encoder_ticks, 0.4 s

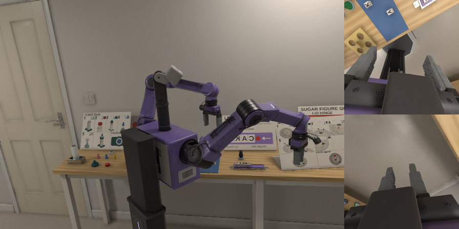R joints 149 31 0 82 -7 -78 -82, 537 -438 167, 0 0 -100, 99 17 0, 31. L joints 161 9 51 100 6 -90 81, 384 7 296, 0 0 -100, 0 -100 0, 94. Torso joints 696. Base. Camera -649 -1117 837, 54 79 -29, 81 -58 -9
3742,2404,2048,2979,1966,1159,1113,31,3883,2150,2628,3184,2117,1020,2965,94,696,0,0,2048

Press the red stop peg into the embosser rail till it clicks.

3743,2403,2049,2979,1967,1158,1115,31,3882,2226,2587,3215,2040,1019,3126,52,695,0,0,2048
